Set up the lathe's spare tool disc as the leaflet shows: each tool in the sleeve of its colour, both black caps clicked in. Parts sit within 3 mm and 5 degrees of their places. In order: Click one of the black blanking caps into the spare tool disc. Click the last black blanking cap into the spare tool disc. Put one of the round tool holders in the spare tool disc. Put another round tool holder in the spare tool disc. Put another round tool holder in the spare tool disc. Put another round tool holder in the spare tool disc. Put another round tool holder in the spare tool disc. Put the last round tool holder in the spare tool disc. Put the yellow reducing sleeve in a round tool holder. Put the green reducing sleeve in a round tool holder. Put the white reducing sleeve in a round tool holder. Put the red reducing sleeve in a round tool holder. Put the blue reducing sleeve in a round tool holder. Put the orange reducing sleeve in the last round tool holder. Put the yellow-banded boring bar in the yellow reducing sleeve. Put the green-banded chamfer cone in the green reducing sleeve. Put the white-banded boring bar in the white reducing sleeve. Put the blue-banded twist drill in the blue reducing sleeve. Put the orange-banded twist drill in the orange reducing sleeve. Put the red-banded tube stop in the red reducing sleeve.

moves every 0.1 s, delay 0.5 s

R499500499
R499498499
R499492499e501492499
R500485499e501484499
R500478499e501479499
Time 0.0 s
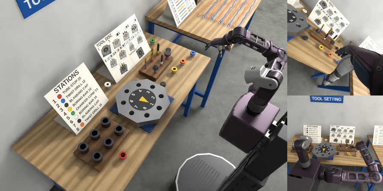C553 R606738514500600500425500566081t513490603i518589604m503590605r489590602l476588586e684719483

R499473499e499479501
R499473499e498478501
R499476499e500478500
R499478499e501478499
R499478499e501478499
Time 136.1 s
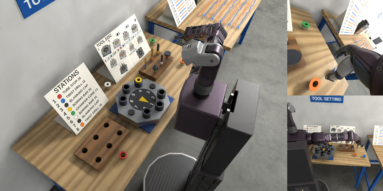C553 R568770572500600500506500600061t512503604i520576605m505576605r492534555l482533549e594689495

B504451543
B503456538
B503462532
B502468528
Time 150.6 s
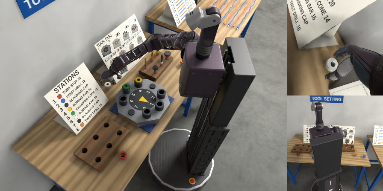C553 R442795500501600500400501498061t512502605i519576606m505576605r491534555l482533550e523731529

hold
Rt500510500i500490500m500488500
Rt500509500i500487500m500487500
Rt500510500m500500499
Rt500499499i500499499m500499499
Rt501511498i499497498m500495498r500500499l500500499
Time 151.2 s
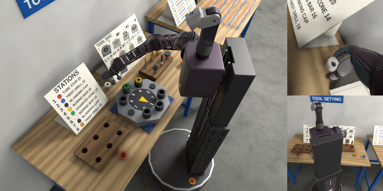C553 R442795500500600500400500498051t512507605i520570606m505570606r491534555l482533550e523731529

Rt502521495i498491497m500489497r500500497l500500498
Rt502520496
Rt502520496i499489498m500489497l501500498
R501495499t502520496r500500498l501500498
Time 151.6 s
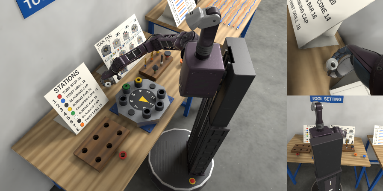C553 R442795500500600500400500498037t512512605i521561606m505563606r491534555l482533550e523731529

R501487499t502521496i499489498r500500498
R500476499t502522495i498489498r500500498l500500498
R500466500m499489497r500500498l500500498
R501456498500499500500t502524494i498488497m499488496r500500498
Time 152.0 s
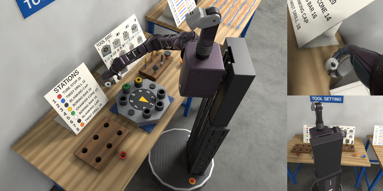C553 R442795500500600500400500498035t512514604i520561605m505562605r491534553l482533548e523731529

R502448497500497500500t503526493i498486497m499487496r500501498l500501498
R506447491500495500500t503528492i498485496m500486495r500501498
R512452482500494500500e500479511
R519462472500493500500r500501499l500501499
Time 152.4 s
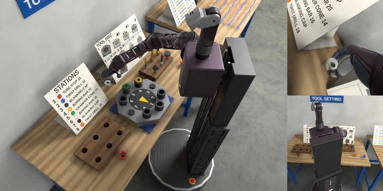C553 R442789500500600500400500498035t513514604i520561606m506561605r492534551l482533546e523730530

R526472463500492500500t502527492r500501499
R530482456500492500500
R532491452500492500500
R533497451500492499500
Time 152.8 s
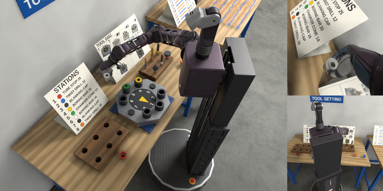C553 R443769498500600500400500493034t513514604i520561606m505561605r492534548l482534544e524722535

R532499452500492499500e488506489
R530503455499493499500e485499490
R526508462499494500500e485496491
R520513472500495500500e488496492
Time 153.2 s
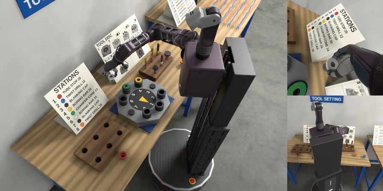C553 R454760483499600500402499482034t513514604i520561606m505561605r492535547l482535543e523718537

R512517484500496500500e494500495
R505514492e499502498
R502508498
R501502499t501527493r500501499
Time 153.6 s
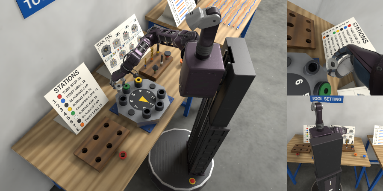C553 R466760464500600500404500472034t513514604i520561606m505561605r492535547l482535543e519721533

hold
hold
R500500499
R500502499
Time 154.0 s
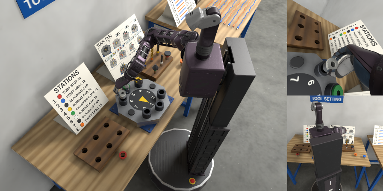C553 R470766458500600500405500468034t513514604i520561606m505561605r492535547l482535543e516721530

R500504500
R500504500
R500504500500499500500
R501505499
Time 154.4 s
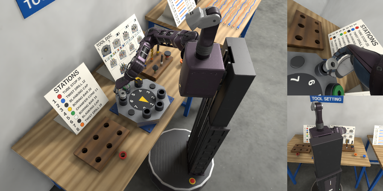C553 R470767458500600500405500468034t512514604i520561606m505561605r492536547l482535543e516721530

R501505499
R501505499
R501505499
R501505499
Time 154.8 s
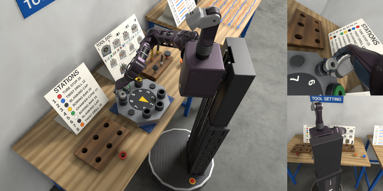C553 R470769459500600500405500468034t512514604i520561606m505561605r492536547l482535543e516722530

R501505499
R501505499
R501505499
R500505499
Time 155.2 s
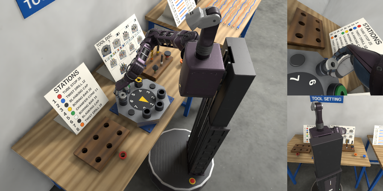C553 R470771459500600500405500467034t512514604i520561605m505561605r492536547l482535543e517723530

R500505499
R501505499
R501505499
R501505499
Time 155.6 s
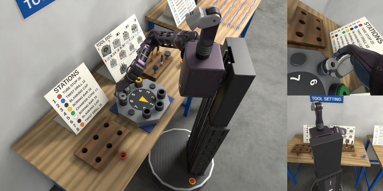C553 R470774459500600500405500467034t512514604i520561606m505561605r492536547l482535543e517724530

R501505499
R501506500
R501507500
R500499499i499487497
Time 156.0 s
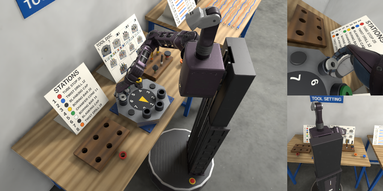C553 R470776459500600500405500467034t512514604i520561605m505561605r492536547l482535543e518725529

hold
hold
hold
hold
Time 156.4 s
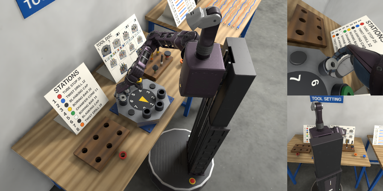C553 R470777459499600499406499467034t512513605i520560605m505560605r492536547l482535543e518726529

hold
R501499500t502522496i498490498m500490497
R501497500t500507499i499497499m500496499
R501492499t500499500i500501500m500501500
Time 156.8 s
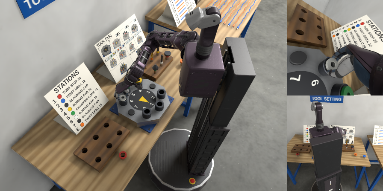C553 R470777459500600500405500467034t512513605i521560605m505560605r492536547l482535543e518726529

R501486498t500497500i500503500m500503500
R501480494500497500500t500495500i500505500m500505500
R501476487501493500500t500488500i500515500m500514500r500499504l500500501
R502480472501489500500t500491500i500513500r500499503l500498504
R502487458500486500500t500495500r500498506l500499503
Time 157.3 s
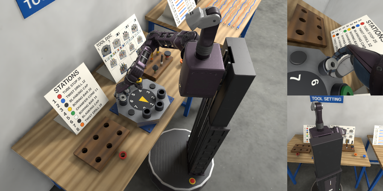C553 R470777459500600500405500467036t512513605i520561605m506561605r492536547l482535543e518726529

R503494448500484500500r500500503e473502468
R503498443500482500500t501501500r500500503l501499503
R504499441500481500500r500500502
R504500442500482500500
